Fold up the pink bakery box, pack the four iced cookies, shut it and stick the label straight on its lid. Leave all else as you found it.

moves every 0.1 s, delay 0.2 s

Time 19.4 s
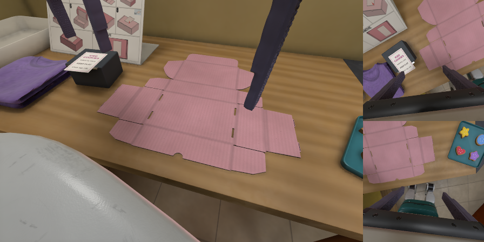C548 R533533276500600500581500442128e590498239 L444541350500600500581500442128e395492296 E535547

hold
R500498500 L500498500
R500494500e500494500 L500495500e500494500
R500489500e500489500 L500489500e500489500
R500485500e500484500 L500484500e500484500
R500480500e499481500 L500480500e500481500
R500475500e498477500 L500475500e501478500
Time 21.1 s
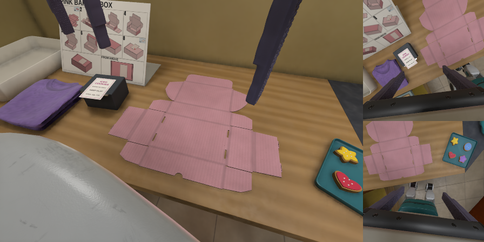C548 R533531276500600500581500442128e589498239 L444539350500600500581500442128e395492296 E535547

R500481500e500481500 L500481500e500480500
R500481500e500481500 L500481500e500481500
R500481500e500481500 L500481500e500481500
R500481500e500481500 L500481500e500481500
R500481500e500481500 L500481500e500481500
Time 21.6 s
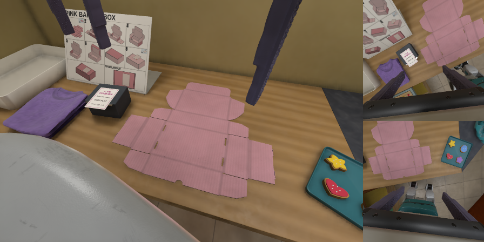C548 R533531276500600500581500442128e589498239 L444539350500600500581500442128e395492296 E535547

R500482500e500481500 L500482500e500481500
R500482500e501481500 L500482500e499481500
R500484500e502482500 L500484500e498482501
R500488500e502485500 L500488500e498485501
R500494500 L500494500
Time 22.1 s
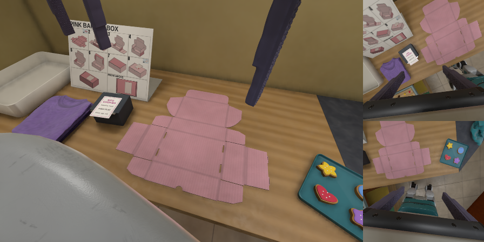C548 R533531276500600500581500442128e589499239 L444540350500600500581500442128e395492296 E535547

hold
hold
hold
hold
hold
B496500494
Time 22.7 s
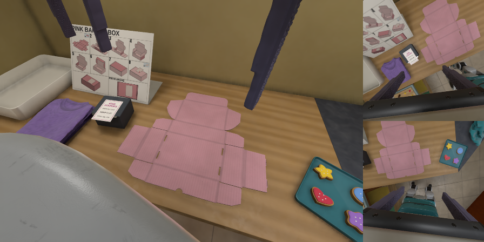C548 R533532276500600500581500442128e590498239 L444541350500600500581500442128e395492296 E535547

B485500480
L500499499 B471501462
R500499496 L500498497 B461502448
B458502444
L500500500 B462502449
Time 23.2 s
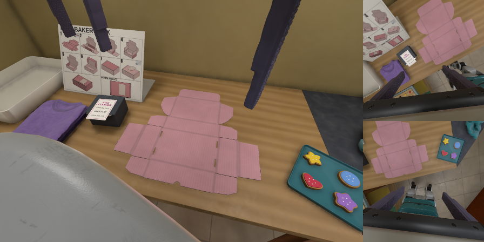C548 R533532276500600500581500442128e590498243 L444541350500600500581500442128e394491296 E535547

B472501462
B486500481
L500501502 B496500500
R500501503 L500501502 B497500517
R499500502 B492500532
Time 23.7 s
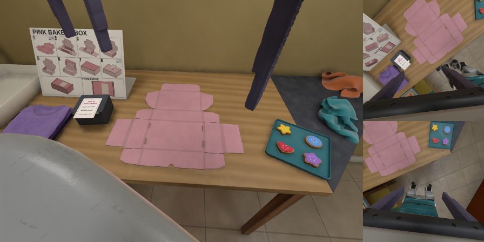C547 R533532276500600501581500442128e590498240 L444540350500600500581500442128e395491297 E535547

L497499498 B487500545
L497499498 B483499555
R499500500 B480499564
L500500500 B478499570
B477499572
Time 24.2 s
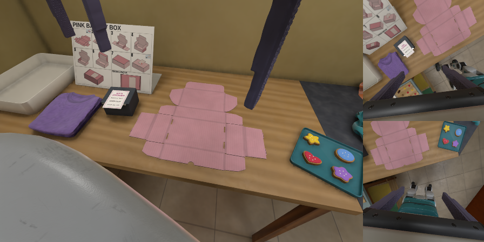C548 R533532276500600500581500442128e591498238 L444541350500600500581500442128e397492299 E535547

B477498571
L500499499 B479498568
B482499562
B484499552
L501501501 B488499540
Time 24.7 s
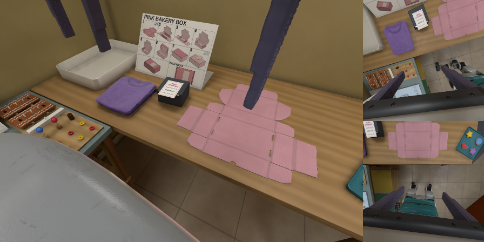C548 R533532276500600500581500442128e591498238 L444541350500600500581500442128e397492299 E535547

B492500527
B496500512
R501500500 L502500502
R501500500 L502500501
hold
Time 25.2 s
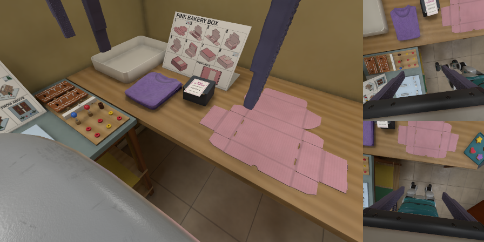C548 R533532276500600500581500442128e590498239 L444541350500600500581500442128e394492296 E535547

R500500500
hold
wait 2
E494500
E474499
E445499
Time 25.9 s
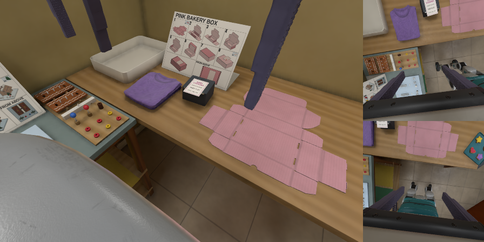C548 R533532276500600500581500442128e590498239 L444541350500600500581500442128e395492296 E535547

E424499
E422499
E444499
hold
hold
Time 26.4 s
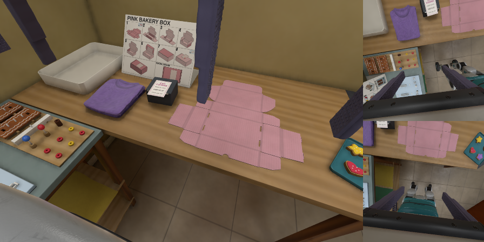C547 R519532283500600500594500466128e584498263 L413541331500600500594500466128e380492266 E520546

hold
hold
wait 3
L499501500
L498502500500499499500
L495505499500497499500
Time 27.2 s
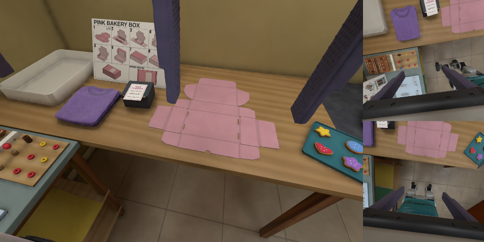C547 R513532285500600500597500476128e579498272 L403541321500600500597500476128e377492253 E513546

L492509498501494498500
L490513498501493497500
L489517498500492496500
L489521499500491496500
L491526499500491495500
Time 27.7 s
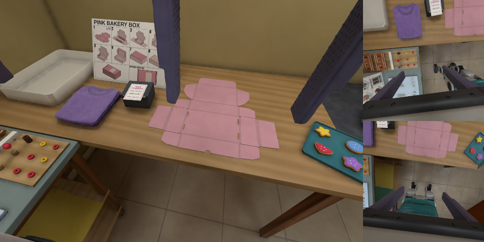C547 R513532285500600500597500476128e579498272 L399546321504600501599496485128e373496251 E513546

L495530500500491494500e486530497
L500533502499491494500e487533500
L507535504499492494500e489535504
L515536506499493494500e491537508
L522536508499494494500e494538514
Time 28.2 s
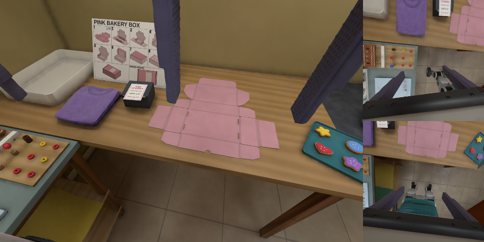C547 R513532285500600500597500476128e579498272 L397561321515599502599485502128e366511250 E513546

L530535510499496495500e497538519
L539532512499499495500e501536524
L547528514500501496500e506534529
L552523514501502497500e509529534
L556517514503503499500e513521535
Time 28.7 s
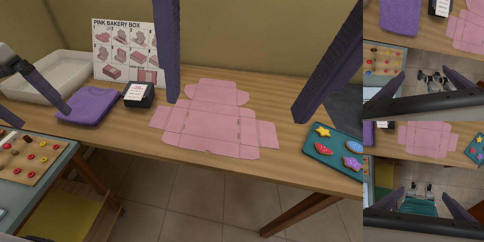C547 R513532285500600500597500476128e579498272 L413580326525597501596475510128e364532258 E513546

L558511513504504500500e517514537
L559506510505506501500e520507538
L557502508507507502500e523501537
L554499505508507504500e524496535
L550497503508506504500e524490532
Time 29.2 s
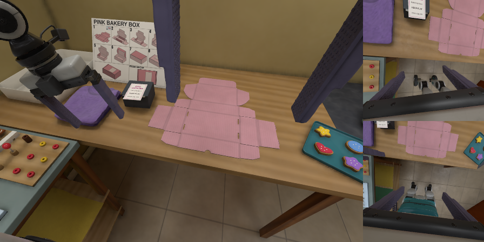C547 R513532285500600500597500476128e579498272 L441587332525597504597475502128e372542278 E513546

L545494502509506504500e525486529
L539493501510506505500e525484526
L533493500510506505500e524480521
L528494500510505505500e522478517
L523494500509504505500e520480514
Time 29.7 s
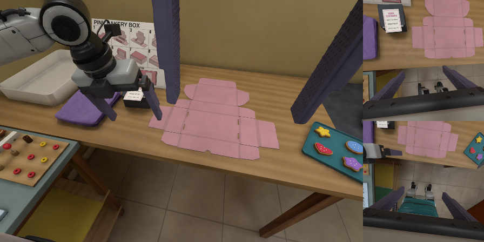C547 R513533285500600500597500476128e579498272 L467585334517597518598485487128e387537296 E513546

L518494499508504504500e517481510
L514495500507503503500e514484507
L510496500506502503500e513487506
L507497500504502502500e510491504
L505498500503501501500e506493502
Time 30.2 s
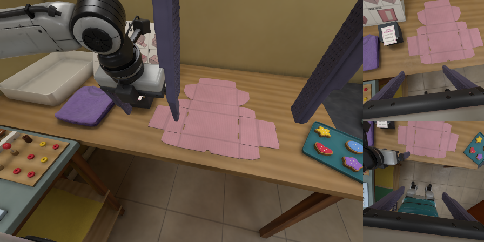C547 R513532285500600500597500476128e579498272 L479582333511594532597497478128e397526303 E513546

hold
hold
hold
hold
R498501499500500501500
R496501497499501503500
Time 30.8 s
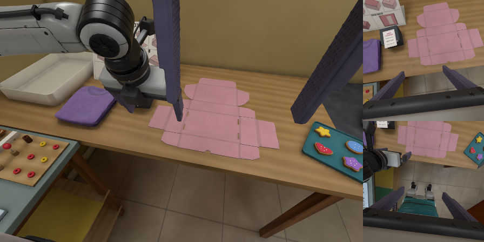C547 R513533285500600500597500476128e579498272 L481581333509593537597500476128e400523304 E513546

R493502496497502505500e504501499
R490503494496503506500e506500498
R487503492495504508500e508502498
R484502490494505511500e510503498
R482501488492506512500e512504497
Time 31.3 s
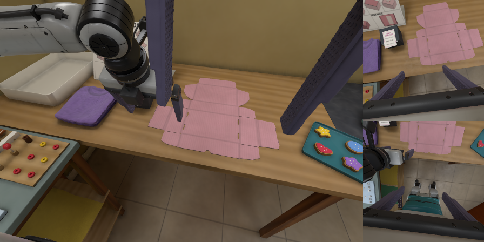C547 R510533283494600497596505473128e581499272 L481581333509593537597500476128e400523304 E513546

R480499487490508514500e513504496
R477496485489509515500e514506496
R475493484487511517500e515506496
R473489484485512518500e516506495
R472484484482514518500e516507495
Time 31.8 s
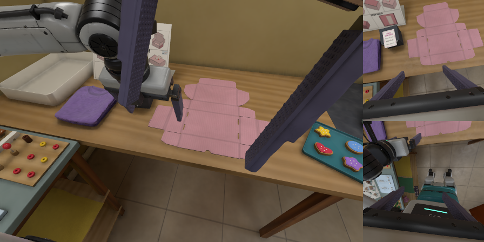C547 R500533277469594484588522459128e587500270 L481581333509593536597500476128e400523304 E513546

R471479485480516519500e517508494
R471473489477517520500e518509493
R474468494474519520500e518509492
R477463501472521520500e519510491
R480459509470522520500e521511490
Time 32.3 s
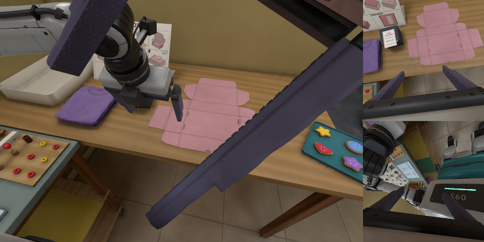C547 R483522269430564469559527424128e596504267 L481581333509593536597500476128e400523304 E513546

R485458519467523521500e519511490
R492459529465524520500e519511489
R498463538462525519500e518512489
R504470547460525519500e516512490
R511480555458525518500e515512490
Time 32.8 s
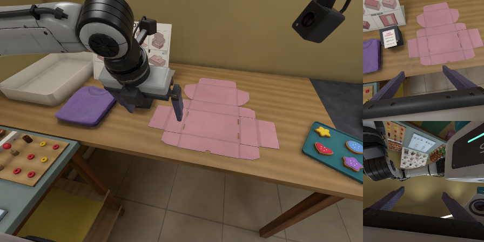C547 R475500278403516482515485402128e606509261 L481581333509593537597500476128e400523304 E513546

R519492562456526517500e514510489
R528505566455527517500
R536519567455528516500
R543532565454528516500
R547540561452528519500
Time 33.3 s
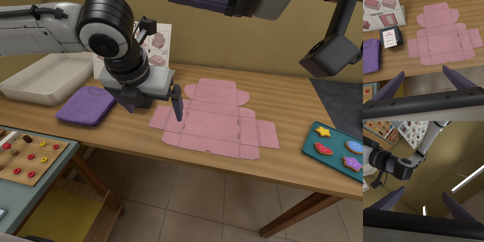C547 R483494307404488527492422437128e614514255 L481581333509593536597500476128e400523304 E513546

R550545556450529522500
R551548547450529525500e504506497
R550551536452529526500e502502498
R549555524455529526500e502502498
R549558514459530524500e502502498
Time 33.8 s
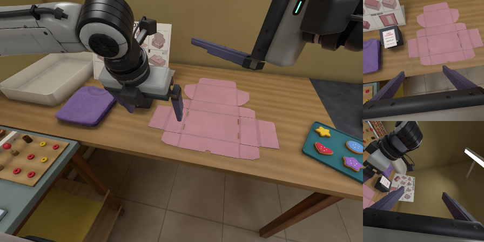C547 R509516338435506576520405525128e619519251 L481581333509593536597500476128e400523304 E513546

R547559503462531522500e501502499
R544557494465531519500e500501500
R541553486468530516500e500501500
R538549479471530514500e501500499
R535545474473529512500e500501500
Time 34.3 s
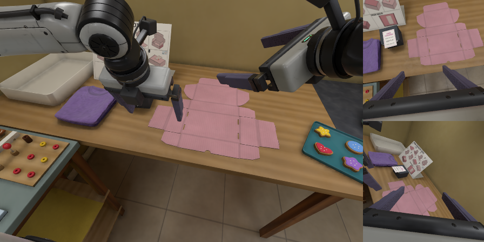C547 R537550342473552581581467548128e620521250 L481581333509593536597500476128e400523304 E513546

R531539472476527509500
R528533471479525506500
R524528471482522504500
R520523472484519503500
R517518474487517502500
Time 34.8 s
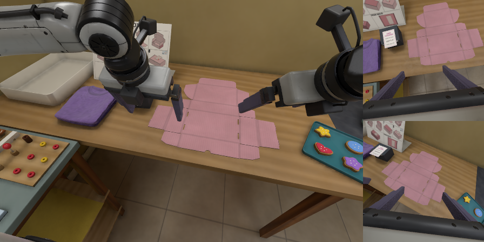C547 R553571329495579561599497511128e621522249 L481581333509593537597500476128e400523304 E513546

R515514478489515501500
R511510482491512501500
R508507486493508500500
R506504491496505500500
R503502495498503500500
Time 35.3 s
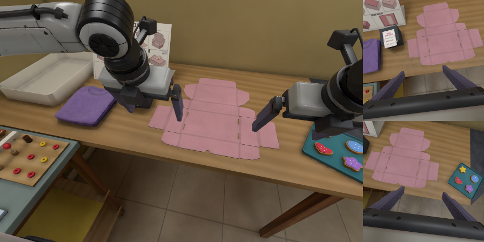C547 R562580315507592539598501479128e621523248 L481581333509593537597500476128e400523304 E513546

hold
hold
hold
hold
R507513522501500500479 L502513523500500500479
R513526544501499500460 L504526545500500500460
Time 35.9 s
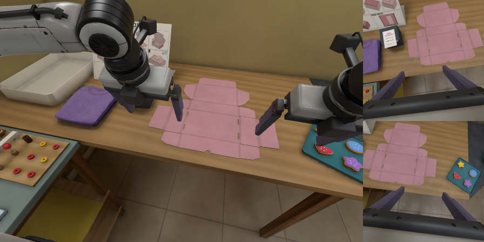C547 R564581313509593536597500476128e621523248 L481581333509593537597500476128e400523304 E513546

R516532553501499499460 L504533554500500500460
R517531552502500499460 L504532554501500500460e514514509
R516530551502500500460 L504530553502500500500e516513509
R516530551503499500460 L504530553502500499460e518514509
R517531552503499499460 L504531554502500499460
